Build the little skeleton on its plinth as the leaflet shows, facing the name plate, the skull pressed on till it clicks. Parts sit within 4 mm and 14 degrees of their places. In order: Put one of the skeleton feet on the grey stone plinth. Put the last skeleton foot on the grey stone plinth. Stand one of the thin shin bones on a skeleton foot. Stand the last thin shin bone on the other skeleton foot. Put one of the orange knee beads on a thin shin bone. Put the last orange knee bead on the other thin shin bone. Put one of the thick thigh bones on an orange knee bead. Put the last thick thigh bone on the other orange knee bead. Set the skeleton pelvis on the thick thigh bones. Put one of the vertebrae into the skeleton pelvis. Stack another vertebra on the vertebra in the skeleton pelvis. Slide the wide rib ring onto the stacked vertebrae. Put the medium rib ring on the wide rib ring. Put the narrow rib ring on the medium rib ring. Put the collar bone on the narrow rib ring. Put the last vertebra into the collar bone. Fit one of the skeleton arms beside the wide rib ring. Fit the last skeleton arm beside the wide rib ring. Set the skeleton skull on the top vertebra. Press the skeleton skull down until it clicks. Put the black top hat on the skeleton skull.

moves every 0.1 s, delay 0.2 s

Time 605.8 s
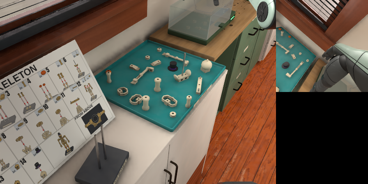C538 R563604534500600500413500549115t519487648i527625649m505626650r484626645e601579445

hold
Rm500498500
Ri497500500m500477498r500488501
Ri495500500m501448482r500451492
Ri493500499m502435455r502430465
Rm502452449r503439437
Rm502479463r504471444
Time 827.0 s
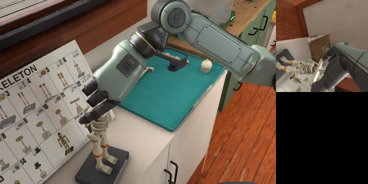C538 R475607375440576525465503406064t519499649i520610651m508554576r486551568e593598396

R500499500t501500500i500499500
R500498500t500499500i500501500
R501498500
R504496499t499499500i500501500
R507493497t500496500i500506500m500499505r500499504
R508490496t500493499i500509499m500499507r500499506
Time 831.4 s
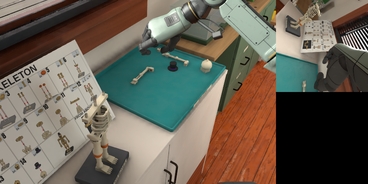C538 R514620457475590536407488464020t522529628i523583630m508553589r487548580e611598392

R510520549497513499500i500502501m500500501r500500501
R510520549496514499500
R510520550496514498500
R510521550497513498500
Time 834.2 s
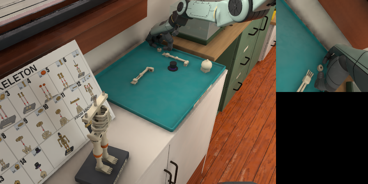C538 R525670546509598516413500549019t522530628i523582630m508552590r487548580e581577455

hold
hold
Rt500503500i500497500
Rt500505500i500495500
hold
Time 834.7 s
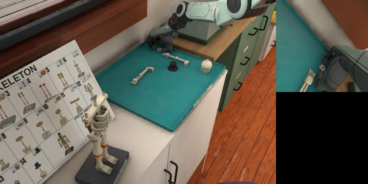C538 R525671546509598516413500549018t522530628i523582630m508552590r487548580e580576456

Ri501495500
R500500500i501495500
Rt500501500i501495500
Rt500502500i500495500
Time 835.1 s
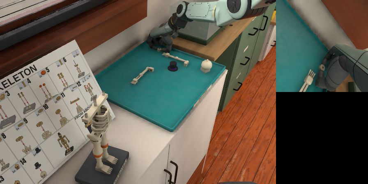C538 R525671546509598516413500549010t523535628i524576630m508552590r487548580e580576456

Rt500499500i499500500
Rt500501499i500499499m500500499r500500499
Rt500503498i500497498m500499496r500500496
R500498500
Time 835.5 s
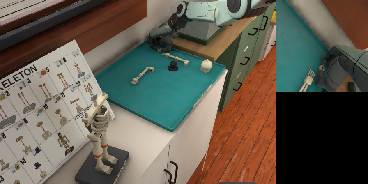C538 R525671546509598516413500549009t522535628i524574631m508552590r487548580e580576456

R500493500t500504499i501496498m500500496r500500496
R500487500i501495499m500500496r500500497
R500483500m500500496r500500497
R500484500m500500496r500500497
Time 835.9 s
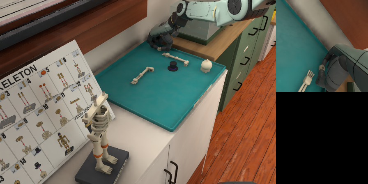C538 R525668546508598516413500549007t522537628i524573630m508552585r487548575e581578454

R500488500m500500496r500501497
R500493500499500500500
Rm500500496r500501497
hold
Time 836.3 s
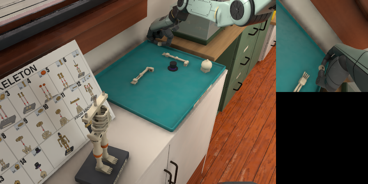C538 R525663546508598515413500549007t522537628i524573631m508552580r487549572e582579452

Rm500501497r500501497
hold
R499497498
R498491495m500501499r500501499
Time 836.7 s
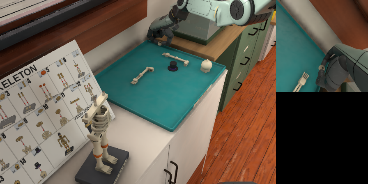C538 R525663546508599515413500549007t522537628i524573631m508553576r487550568e582579452

R496486487500499500500
R493482478500498500500
R490480469500497500500
R488477463500497500500
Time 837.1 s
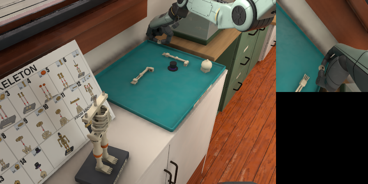C538 R524657540508598515412500548008t522537628i524573631m508554575r487551568e584584445

R486477458500496500500
R485478456499496500500
R485479454499497500500
R485479454499497500500
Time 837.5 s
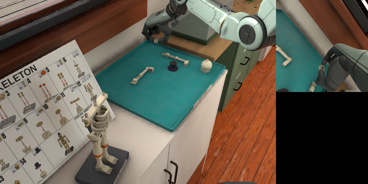C538 R518647523507598516410499543008t522537628i524573631m508554575r487551568e587591431

R485480454499496500500
R485481454499496500500
R485481454499496500500
R485481454499496500500
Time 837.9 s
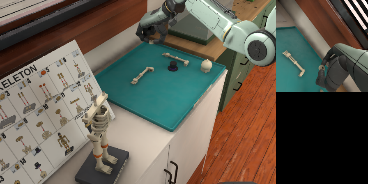C538 R512637502506598517408499538008t522537628i524573631m508554575r487551568e590595419

R484481454499497500500
R484482454499497500500
R485482453499496500500
R485482453499496500500
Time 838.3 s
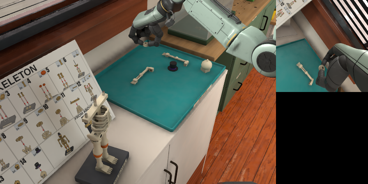C538 R505629482505598517406499534008t522537628i524573631m508554575r487551568e592597410

R485483454499496500500
R484483454499496500500
R484483453499496500500
R484483453499496500500
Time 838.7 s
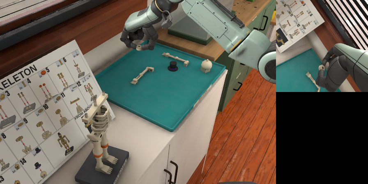C538 R499621461504598517404499528008t522537628i524573631m508554575r487551568e594597405

R485483454499497500500
R485483454499497500500
R484484453499496500500
R484485453500496500500
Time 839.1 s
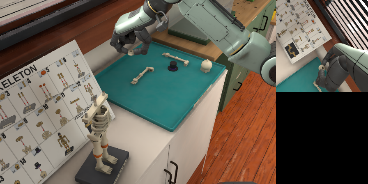C538 R492613440503598517403499523008t522537628i524573631m508554575r487551568e592597402

R484485453500496500500
R484484453499496500500
R485485453499497500500
R485486453499497500500
